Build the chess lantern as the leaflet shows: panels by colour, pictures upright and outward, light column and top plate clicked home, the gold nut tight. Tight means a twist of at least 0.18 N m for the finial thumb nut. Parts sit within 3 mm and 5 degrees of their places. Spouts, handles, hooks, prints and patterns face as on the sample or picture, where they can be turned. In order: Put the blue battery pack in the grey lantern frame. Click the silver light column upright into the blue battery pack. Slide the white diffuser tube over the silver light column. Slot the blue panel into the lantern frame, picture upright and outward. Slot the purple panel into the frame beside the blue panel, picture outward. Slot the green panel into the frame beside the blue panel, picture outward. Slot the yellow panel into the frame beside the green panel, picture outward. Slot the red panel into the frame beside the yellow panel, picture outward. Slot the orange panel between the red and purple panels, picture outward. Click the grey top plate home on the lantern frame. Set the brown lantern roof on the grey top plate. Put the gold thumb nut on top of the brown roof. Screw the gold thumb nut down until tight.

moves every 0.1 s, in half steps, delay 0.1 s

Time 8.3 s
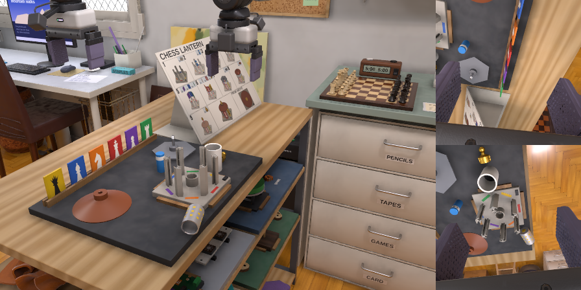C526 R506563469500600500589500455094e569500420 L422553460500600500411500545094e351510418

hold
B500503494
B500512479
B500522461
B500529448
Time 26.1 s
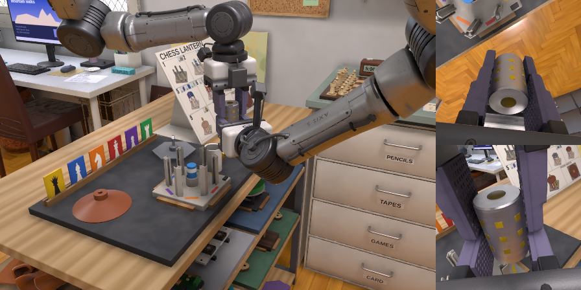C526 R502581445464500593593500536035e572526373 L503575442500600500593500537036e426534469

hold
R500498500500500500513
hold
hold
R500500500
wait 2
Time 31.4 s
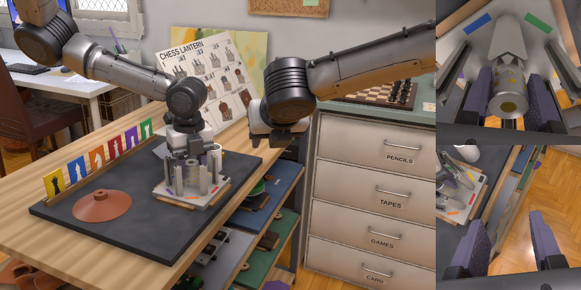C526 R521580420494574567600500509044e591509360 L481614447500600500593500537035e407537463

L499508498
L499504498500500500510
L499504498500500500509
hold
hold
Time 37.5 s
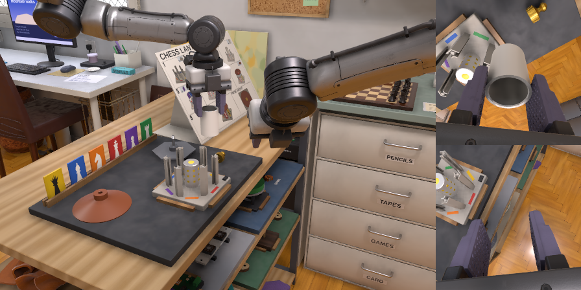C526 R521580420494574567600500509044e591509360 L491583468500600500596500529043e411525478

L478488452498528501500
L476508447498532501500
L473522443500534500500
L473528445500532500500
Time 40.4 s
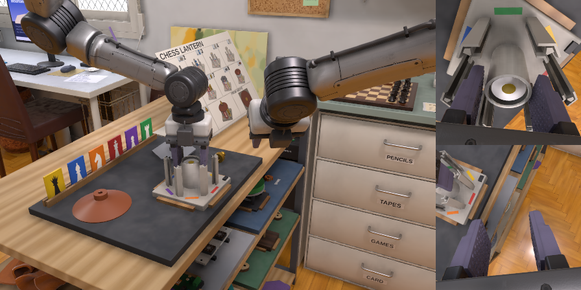C526 R521580420494574567600500509044e591509360 L481608447500600501599500485053e408532470

hold
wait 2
L500490500
L500478500
L501460502
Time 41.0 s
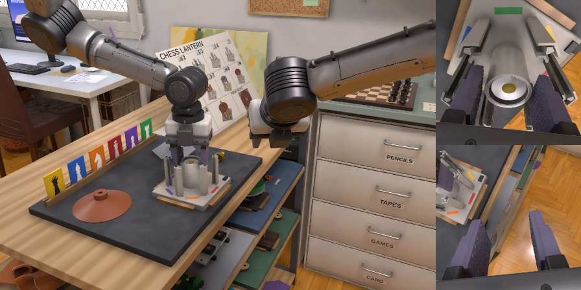C526 R521580420494574567600500509044e591509360 L481607447500600501599500485051e408532470

L498446501500502500493
L486444502502502499500
L468452505506504498500
L444472508510508497500
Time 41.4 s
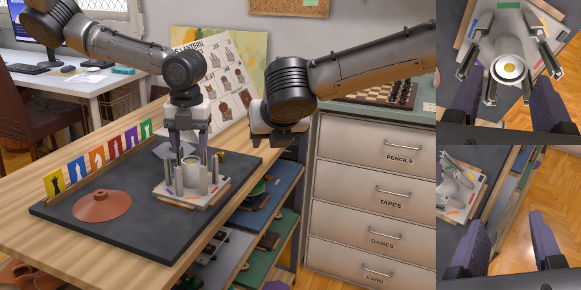C526 R521580420494574567600500509044e591509360 L480597447500600501599500484051e406529473

L424490510513512496500
L405502511515514495500
L397506512517514495500
L393510513517514495500
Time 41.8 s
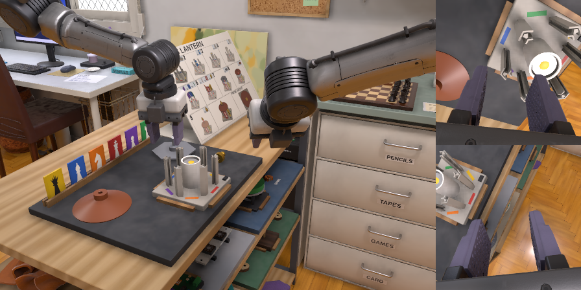C526 R521580420494574567600500509044e591509360 L462594450504599512597499476044e387520475

L394510515519514492500
L394508515519516492500
L393508513519516494500
L398508514517514495500
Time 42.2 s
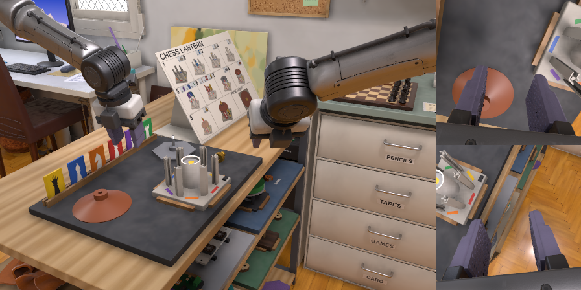C526 R521580420494574567600500509044e591509360 L443596453510597522594498466044e373512473

L403508512517514495500
L412506512515512495500
L428506509513510496500
L446504508510508497500
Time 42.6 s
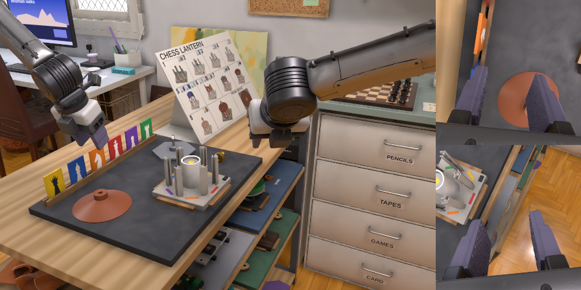C526 R521580420494574567600500509044e591509360 L422597455517593533590499457044e360501470

L464502504508506498500
L478502504
L490502503
hold
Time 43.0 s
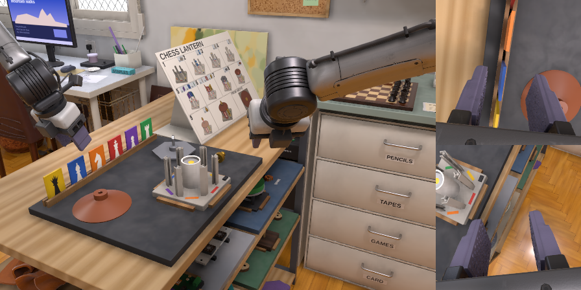C526 R521580420494574567600500509044e591509360 L414598457520591537588500453044e356497469

hold
hold
L499508498500500500472
L499518496
L498530494
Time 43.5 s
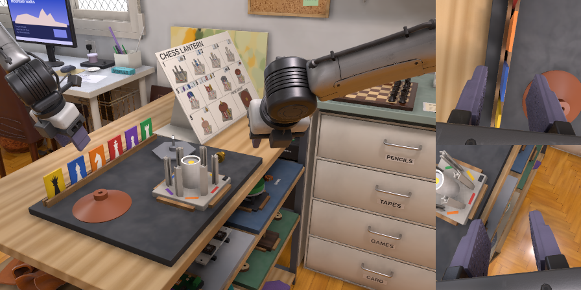C526 R521580420494574567600500509044e591509360 L413598457520591537588500453044e356497469

L499536496
L499536498
L499530498
L498518499
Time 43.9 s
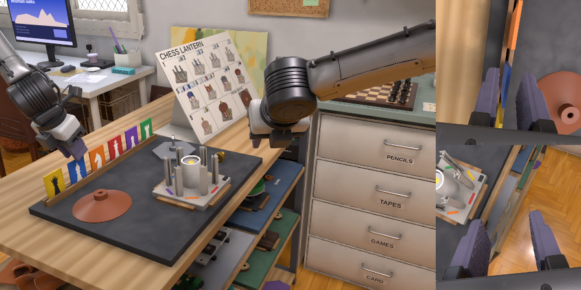C526 R521580420494574567600500509044e591509360 L413605456520591537588500453017e358502467

L498508501502498499500
L500504500
L502502499500500500500
hold
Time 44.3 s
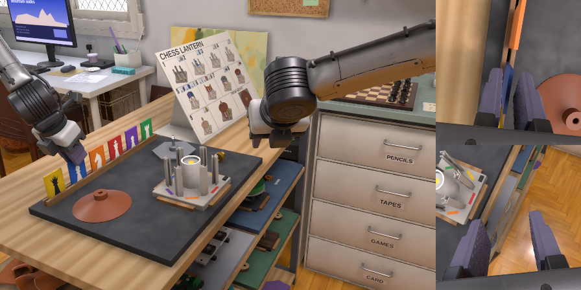C526 R521580420494574567600500509044e591509360 L413608456520590538589500454016e359504467

L498498501500500500484
hold
hold
hold
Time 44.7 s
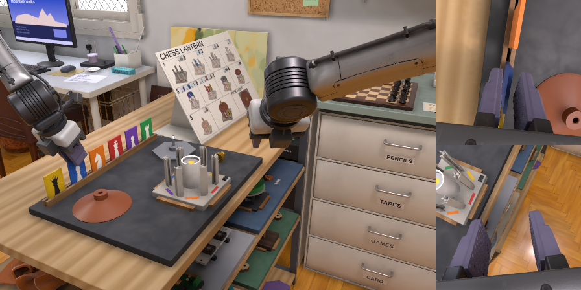C526 R521580420494574567600500509044e591509360 L413608456520590538588500453016e359504467

hold
L500502500
hold
hold
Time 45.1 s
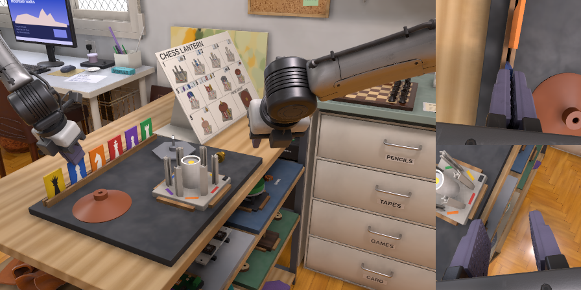C526 R521580420494574567600500509044e591509360 L413608456520590538588500453003e359504467

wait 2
L500492500
L500478500
L501458502
L501444502
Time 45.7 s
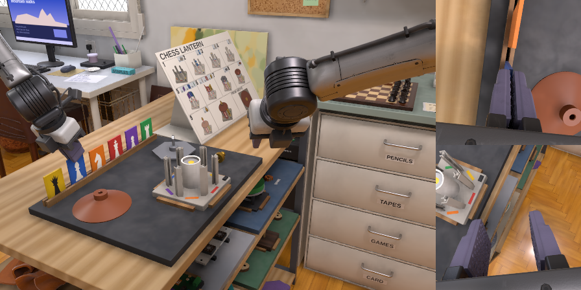C526 R521580420494574567600500509044e591509360 L413603456520590538589500453003e358501467

L504442501500494500500
L508448500500484500500
L515462500500474500500
L519474501500468500500
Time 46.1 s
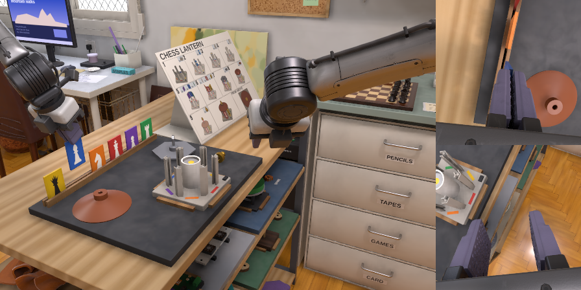C526 R521580420494574567600500509044e591509360 L414593456517590539592500460003e355496469

L523486501500464500500
L521492500500462500500
L521494500500462500500
L521496500500462500500
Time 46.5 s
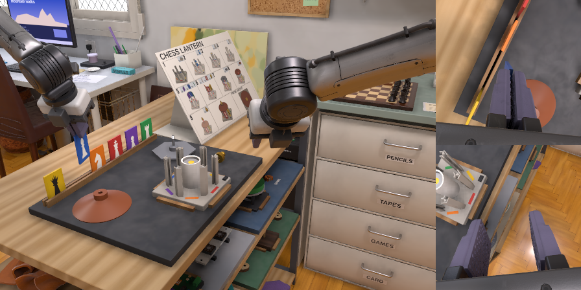C526 R521580420494574567600500509044e591509360 L418590456506591542599500485003e357499468

L523496501500462500500e523532501
L523496499500462500500
L523494499500462500500
L520496498500460500500
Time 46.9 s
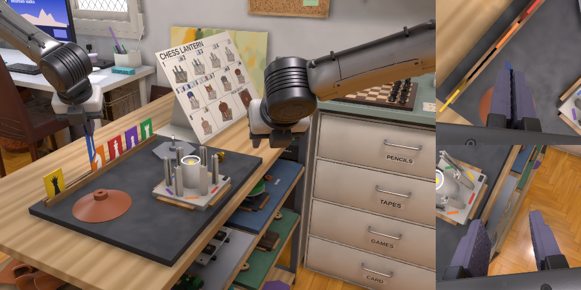C526 R521580420494574567600500509044e591509360 L423589456495590542599500513003e362506468

L521496500501460502500
L523496499501462502500
L523494499500462500500
L520494498500462500500
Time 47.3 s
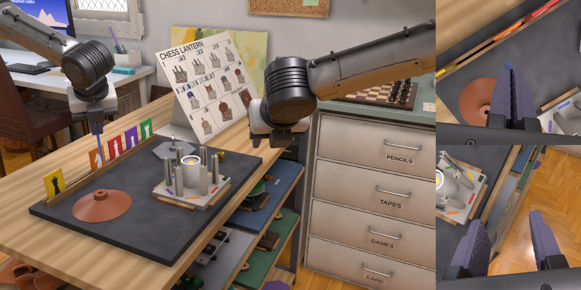C526 R521580420494574567600500509044e591509360 L428588456482590539591500540003e366512467

L520496498500462500500
L522496498500462500500
L522496498500462500500
L524496497500462500500
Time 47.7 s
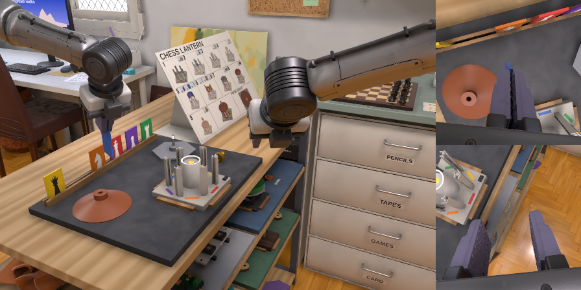C526 R521580420494574567600500509044e591509360 L432587455473590533577500564003e371518465

L524496497500462500500
L523494499500462500500
L523494499500462500500
L524496497500460500500
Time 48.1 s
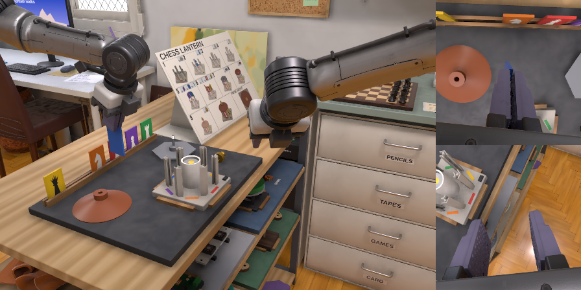C526 R521580420494574567600500509044e591509360 L437586455465590524556500583003e376524463

L524496497500462500500
L524496497500462500500
L524494497500462500500
L524496497500462500500
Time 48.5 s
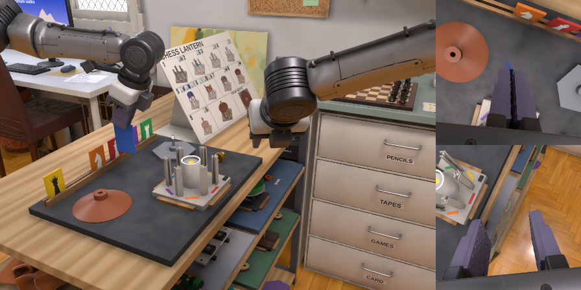C526 R521580420494574567600500509044e591509360 L442585454459591513531500595003e380529460

L524496497500462500500e524514497
L524496497500462500500e525504513
L524494497500462500500e526496524
L524494497500462500500e525494528
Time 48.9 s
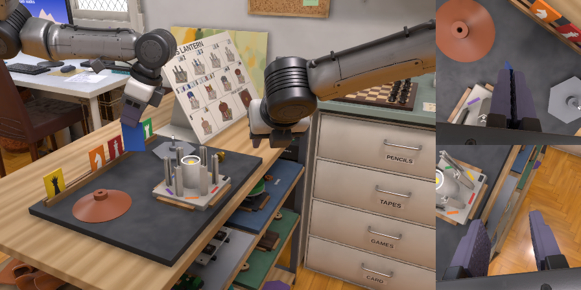C526 R521580420494574567600500509044e591509360 L447584453457590501503500600003e385532460

L526496496500460500500e523492529
L526496496500460500500e523490529
L526494496500462500500e521486529
L526494496500462500500e519484530
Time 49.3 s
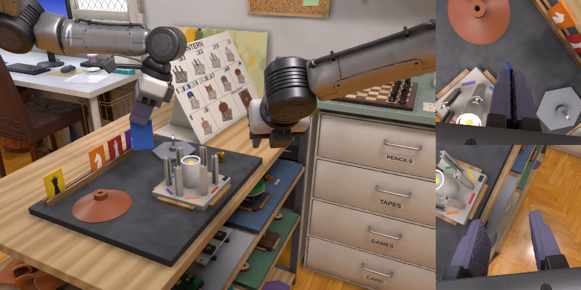C526 R521580420494574567600500509044e591509360 L453583452459590488472500596003e391530467

L526496496500462500500e517484530
L527496498500462500500e516484526
L527496498500460500500e512494513
L527496498500460500500
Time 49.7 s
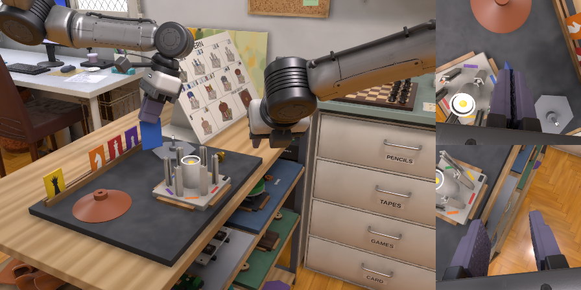C526 R521580420494574567600500509044e591509360 L458582452463590479449499586003e394527471

L525498495499462498500
L526498496499462498500
L527498498500462500500
L527498498500464500500
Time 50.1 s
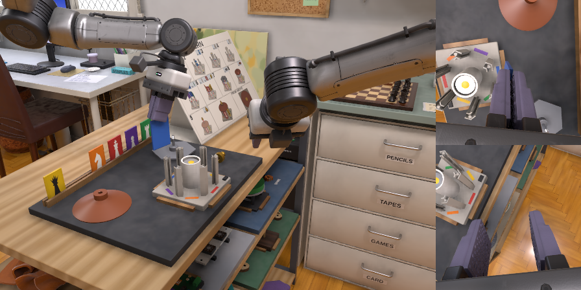C526 R521580420494574567600500509044e591509360 L463582451471591469427500568003e396529470

L522500498500468500500
L518502499500472500500
L515500500500480500500
L510500499500486500500
